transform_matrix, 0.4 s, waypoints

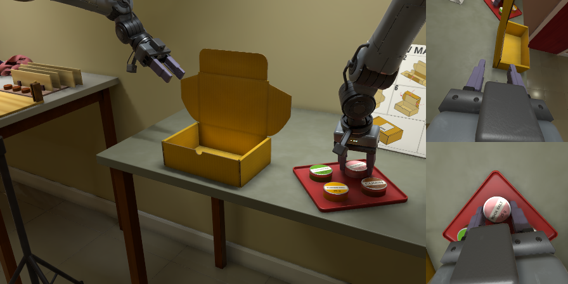R 438 -374 27, 34 -1 -94, 0 -100 1, 54. L 468 169 203, -14 -81 -57, -99 11 9, 48. Base. Camera -557 -537 532, 79 45 -41, 48 -88 -5
right matrix: 0.942 -0.001 0.335 0.438 0.001 -1.000 -0.007 -0.374 0.335 0.007 -0.942 0.027; gripper: 0.054
left matrix: 0.010 -0.990 -0.140 0.468 -0.577 0.109 -0.810 0.169 0.817 0.089 -0.570 0.203; gripper: 0.048
base: 0.000 0.000 0.000

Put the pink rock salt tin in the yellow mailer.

right matrix: 0.943 -0.003 0.334 0.393 0.000 -1.000 -0.009 -0.336 0.334 0.008 -0.943 0.079; gripper: 0.049
